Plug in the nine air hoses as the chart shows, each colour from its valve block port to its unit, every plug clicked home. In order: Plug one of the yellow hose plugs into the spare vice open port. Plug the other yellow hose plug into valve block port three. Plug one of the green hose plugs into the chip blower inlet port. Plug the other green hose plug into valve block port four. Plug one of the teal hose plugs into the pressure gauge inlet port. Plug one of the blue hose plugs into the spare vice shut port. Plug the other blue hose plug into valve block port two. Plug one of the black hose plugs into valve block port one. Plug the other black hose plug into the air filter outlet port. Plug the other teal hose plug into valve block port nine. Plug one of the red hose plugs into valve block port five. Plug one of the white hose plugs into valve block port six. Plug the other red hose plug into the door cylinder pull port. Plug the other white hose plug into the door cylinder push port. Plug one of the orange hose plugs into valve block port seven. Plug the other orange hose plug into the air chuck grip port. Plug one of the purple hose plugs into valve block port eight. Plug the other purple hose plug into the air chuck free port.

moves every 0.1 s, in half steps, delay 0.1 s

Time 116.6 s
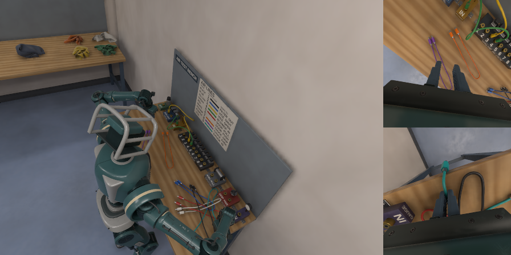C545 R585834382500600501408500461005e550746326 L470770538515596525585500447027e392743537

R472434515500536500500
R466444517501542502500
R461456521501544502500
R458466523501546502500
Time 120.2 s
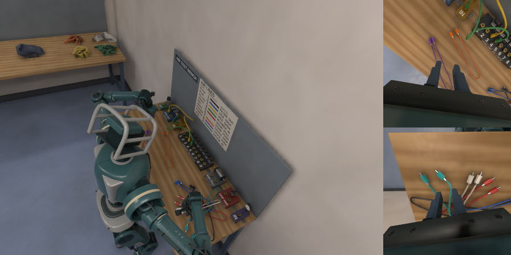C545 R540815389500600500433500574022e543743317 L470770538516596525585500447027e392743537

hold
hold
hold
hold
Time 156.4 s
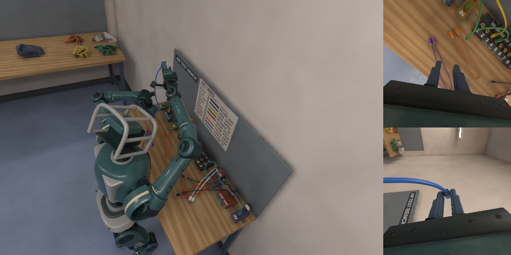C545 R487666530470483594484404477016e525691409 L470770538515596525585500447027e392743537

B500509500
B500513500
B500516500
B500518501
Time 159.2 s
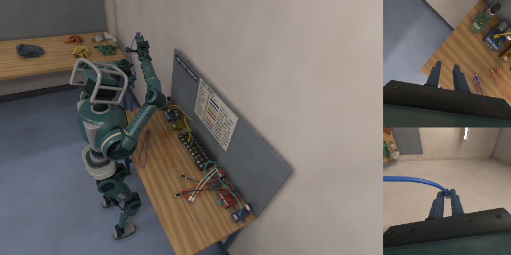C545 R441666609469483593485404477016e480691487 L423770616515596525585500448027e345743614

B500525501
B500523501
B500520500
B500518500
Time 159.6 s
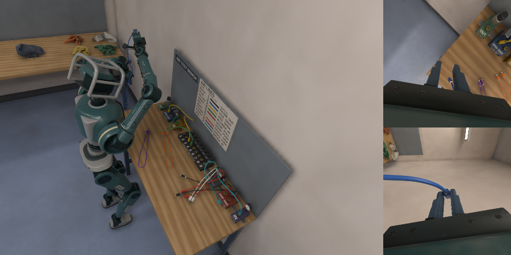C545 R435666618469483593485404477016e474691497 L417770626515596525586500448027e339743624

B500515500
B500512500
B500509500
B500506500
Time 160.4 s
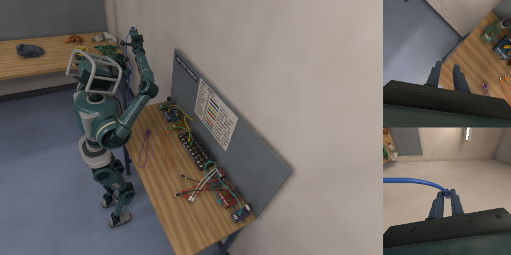C545 R430666625469483593485404477016e470691504 L413770633515596525586500448027e335743631

hold
hold
hold
hold
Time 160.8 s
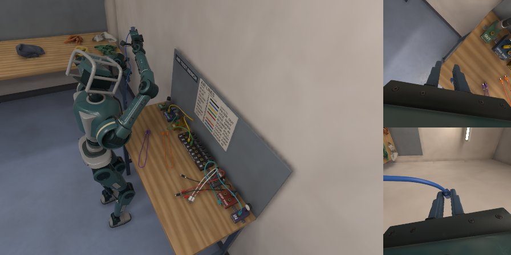C545 R430666625469483593485404477016e470691504 L413770633515596525586500448027e335743631

R504500481
R508504459
R514518433
R515538421
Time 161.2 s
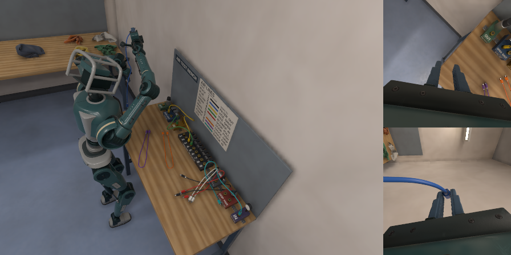C545 R431666621469483593485404477016e473690500 L413770633515596525586500448027e335743631

R515562434
R510584454500500500500
R508598474498504505500
R512600488498508514500
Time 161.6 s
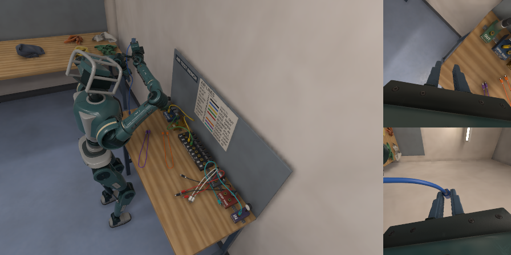C545 R434679607469483594485404477016e485696490 L413770633515596525586500448027e335743631

R515594494495514524500
R520586496495520533500e523554523
R521580497494524540500e513548529
R523580497494526540500e511554535
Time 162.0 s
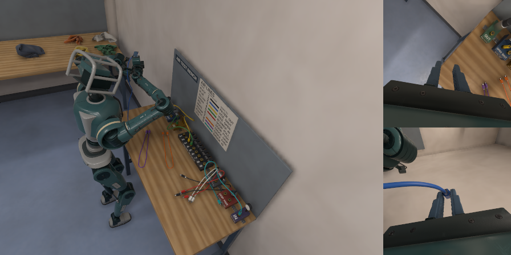C545 R438699605482481597499402481016e493709493 L413770633515596525586500448027e335743631

R524578496494526540500e507554536
R526576495494526540500e503554536
R528578494494524540500e501556532
R530578493494524540500
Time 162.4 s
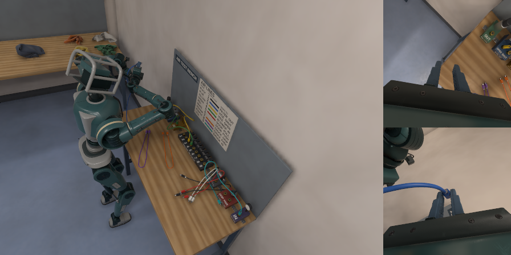C545 R443717604506484598525405483016e495721500 L413770633515596525586500448027e335743631

R532578493494526540500
R532578493494526540500
R532578493494526540500e496556521
R534578492492524541500e491556519
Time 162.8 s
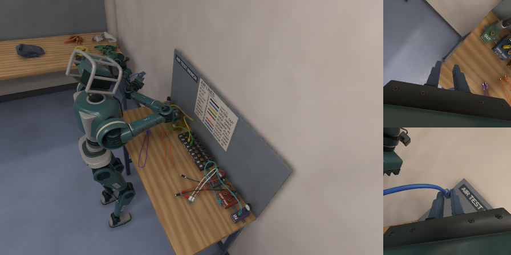C545 R450734602528493596549415480016e495735507 L413770633515596525586500448027e335743631

R535578491492524541500e495556513
R535578491494524540500
R538578492494526540500
R540576491494526540500
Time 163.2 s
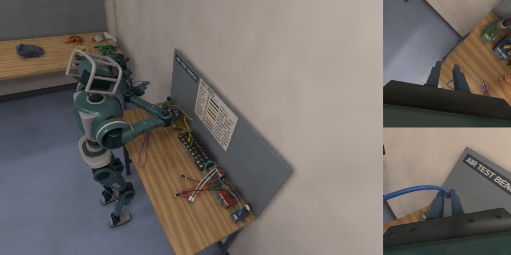C545 R457751600545509589568432473016e494747509 L413770633515596525586500448027e335743631

R540576491494524540500e494552496
R541574493494524540500
R542574492494524540500
R545572493494524540500
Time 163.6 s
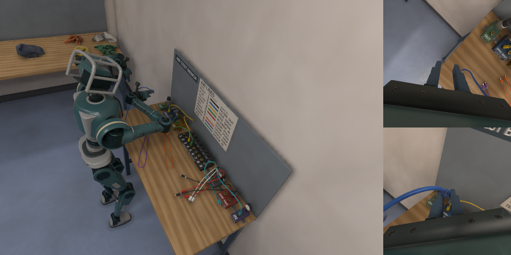C545 R466767599555528579579453461016e493759508 L413770633515596525586500448027e335743631

R546570495494524540500
R547570497494524540500e495538485
R549568498494524540500e497532484
R550566500494524540500e494530487
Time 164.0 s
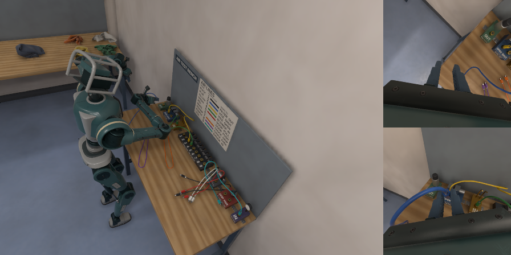C545 R476783598557549566582476448016e491770505 L413770633515596525586500448027e335743631

R554566504494524540500
R559566509494522536500
R565566517495514524500
R570562524498508514500
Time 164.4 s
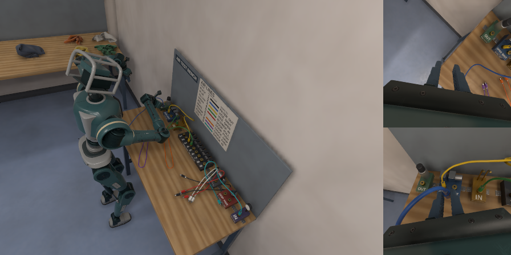C545 R488797598551567554575496434016e490776502 L413770633515596525586500448027e335743631

R558548522
R541532519
R520516511
R506504504
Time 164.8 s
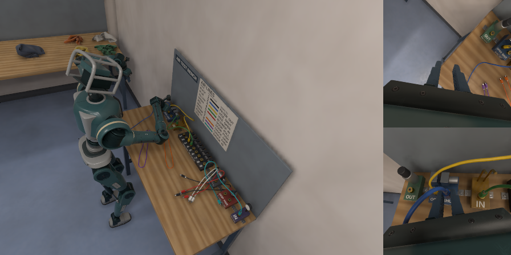C545 R500808603548571551573500431016e489779502 L413770633515596525586500448027e335743631

hold
hold
hold
hold
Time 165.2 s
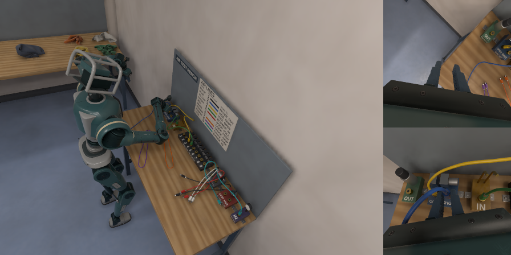C545 R501809603548571551573500432016e489779502 L413770633515596525586500448027e335743631

R498498501
hold
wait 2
R503512507
R509528516
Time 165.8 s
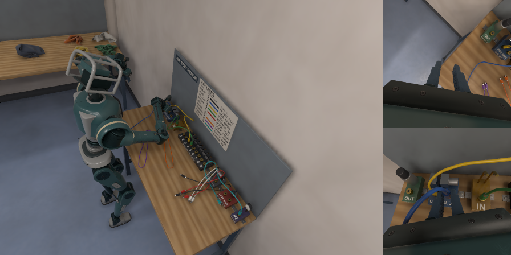C545 R501809603549571551573500432016e489779502 L413770633515596525586500448027e335743631

R510538517500498500500e492504508
R508540514
R503534507
R500526504
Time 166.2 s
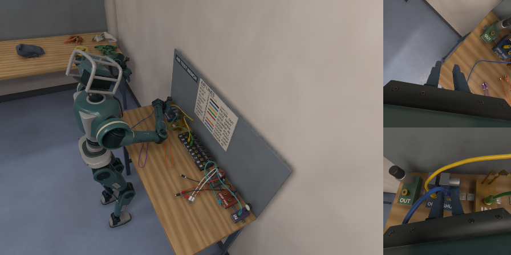C545 R503816607548571552573500432016e487780504 L413770633515596525586500448027e335743631

R501514502
hold
hold
hold
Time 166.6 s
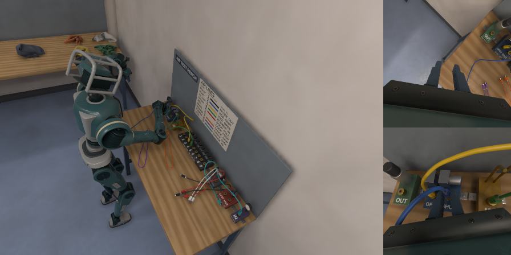C545 R503820607548571552573500432016e485781505 L413770633515596525586500448027e335743631

R499506498
R499514498
R500516500
R500512500
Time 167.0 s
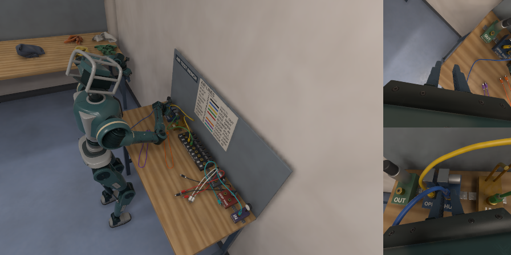C545 R503821607548571552573500432016e485782504 L413770633515596525586500448027e335743631

R498512501
R499514498
hold
hold
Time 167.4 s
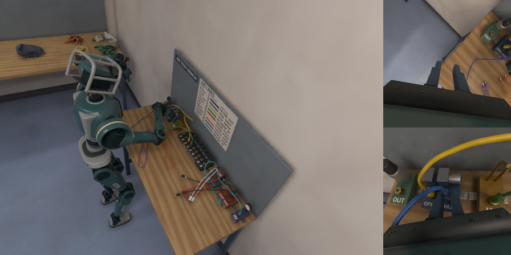C545 R503822607549570553573500432016e485783504 L413770632515596525586500448027e335743631

R500504500
R499496498
R498494496
R498494496
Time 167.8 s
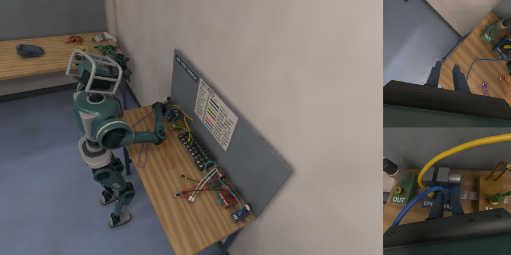C545 R503822607548571552573500432016e485783504 L413770633515596525586500448027e335743631

R497502499
R498508501
R500512500
R500514500
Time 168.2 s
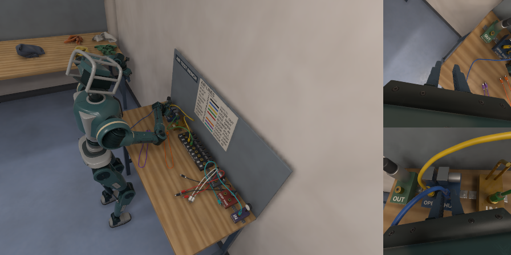C545 R503822607548571552573500432016e485783504 L413770633515596525586500448027e335743631

hold
hold
hold
R502504499
R502494499
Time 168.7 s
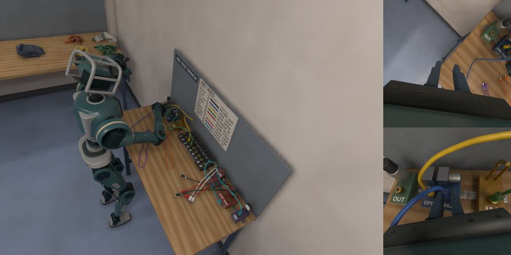C545 R503822607549570552573499432016e485783504 L413770632515596525586500448027e335743631

R503492503
R505494507
R504504505
R501508502
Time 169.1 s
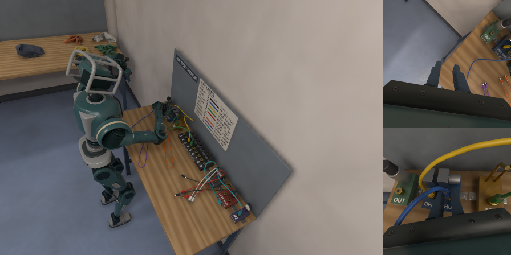C545 R503821607548571552573500432016e485782505 L413770633515596525586500448027e335743631

R500512500
R500512500
R499512498
hold
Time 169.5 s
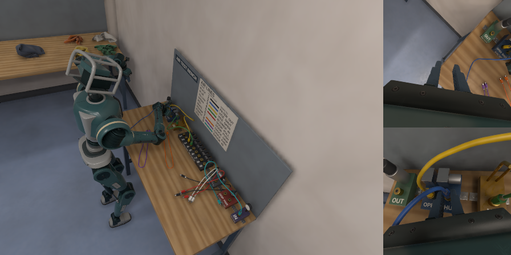C545 R504823608549570552573500432016e484783505 L413770633515596525586500448027e335743631

hold
R500516500e501498502
R500524500e499500503
R500528500
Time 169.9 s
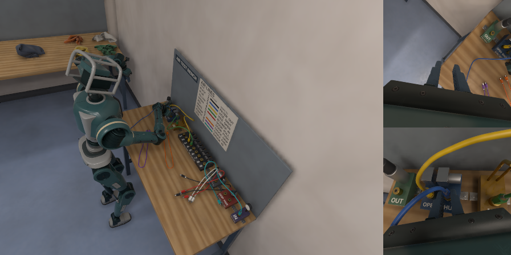C545 R504824608549570552573500432016e484783505 L413770632515596525586500448027e335743631

R500534500
R500534500
R500528500
R500512500
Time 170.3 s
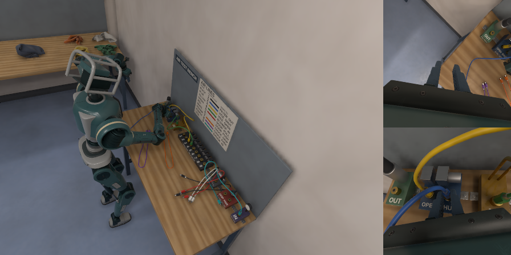C545 R504825608549569553573499432016e484784505 L413770632515596525586500448027e335743631

R499500498
R499494498
hold
R497500499
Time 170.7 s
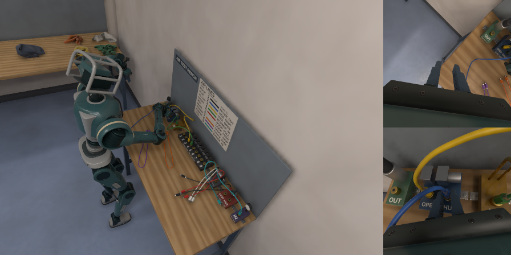C545 R504825608548571552574500432016e484783505 L413770633515596525586500448027e335743631

R497506499
R497504499
R499500498
hold
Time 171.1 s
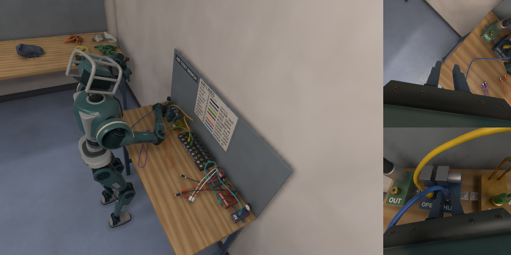C545 R504825608549570552573500432016e484783505 L413770633515596525586500448027e335743631

hold
hold
R497498499500500500511
hold
hold
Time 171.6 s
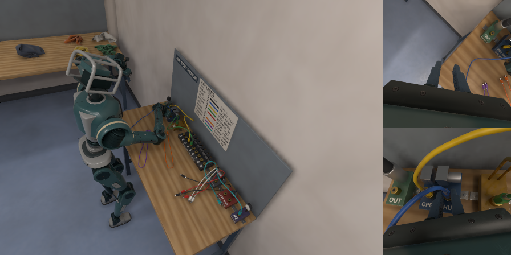C545 R503825608548570552574500432022e484783505 L413770633515596525586500448027e335743631

R502500499
R495490493
R483472481
R468452466
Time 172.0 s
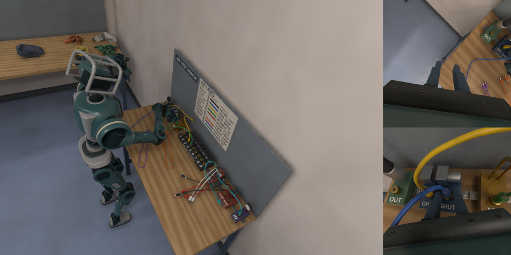C545 R503824607548570552573500432027e484783504 L413770633515596525586500448027e335743631

R454434455498500501500e525488473
R442428447492500508500e523480483
R435432443483500516500e516474497
R430434441475500522500
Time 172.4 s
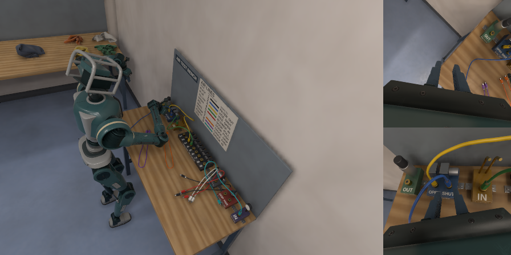C545 R493812598547572551574500432027e489781499 L413770633515596525586500448027e335743631

R427440438470500526500
R431448443472500526500
R445460454477500521500e501476522
R465476470482500514500e505474515
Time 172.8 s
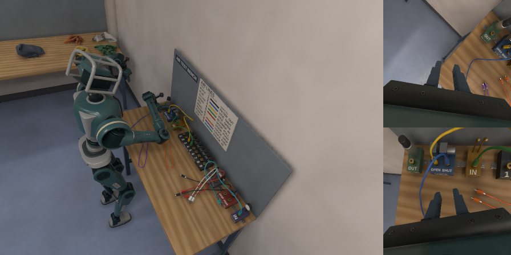C545 R478799585533587536574500432027e490777502 L413770633515596525586500448027e335743631

R485490487
hold
hold
hold
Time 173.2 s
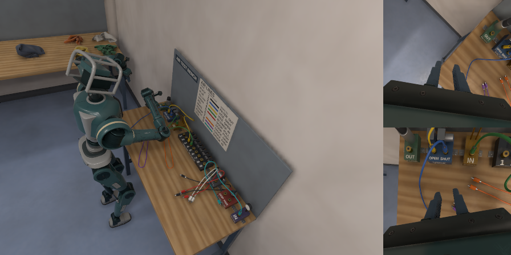C545 R474795581527592529573500432027e491773504 L413770633515596525586500448027e335743631

hold
R501502502
hold
R500502500
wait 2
R507498477500496500500e522484475 L505512476490500507500
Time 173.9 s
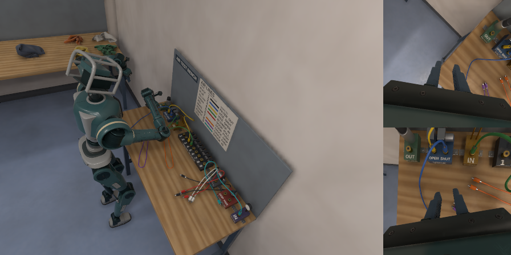C545 R474796582527592529574500432027e490773504 L413770633515596525586500448027e335743631

R515494450498492501500e543466450 L509526450480500513500
R525488423498490501500e555460423 L517544425471500517500
R530486406498488501500e554458406 L520558412465500520500
R532482398496488502500e547464394 L521564410464500523500
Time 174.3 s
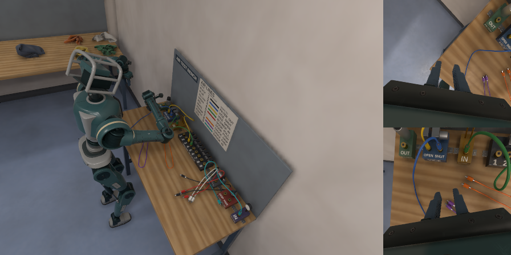C545 R477794572526592530577499436027e498768494 L415776623507599512586500448027e340740633

R532480398497488503500 L522566411466500522500
R532478398497488503500 L523570413465500520500
R533478396496490502500 L521572414467500519500
R533476398496490500500 L520572417467500519500
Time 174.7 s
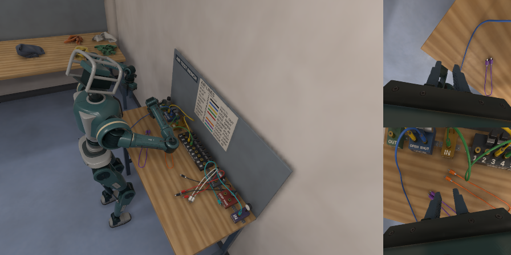C545 R483790550521593531582500443027e506763471 L420791604491599486585501448027e355737638

R533476398496490502500 L519570415467500519500
R532476398496490502500 L517568416466500517500e580520504
R533476396496490502500 L515568415464500518500
R532476398496490502500 L509564413463500521500
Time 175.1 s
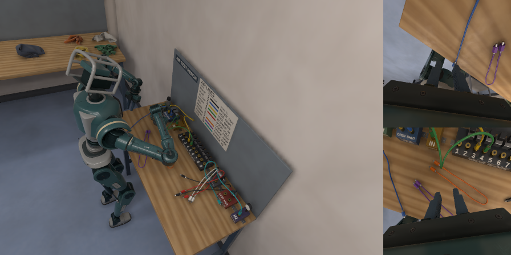C545 R490785528519594530586499449027e504759445 L424806585476590462585501448027e372740640

R532476400496490502500 L506560414463500521500
R532474398498490501500 L502546427472500515500
R532476398498490501500 L500530445484498509500
R531476397496490502500 L498514470
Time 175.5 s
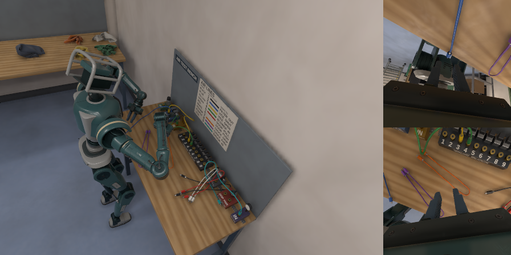C545 R497779506515594530590500456027e493752419 L425819567464573442585500447027e387751638

R532476398496490502500
R532478400496488502500 L501500502499500498500
R532480398496488502500
R533482398496488502500e418460458
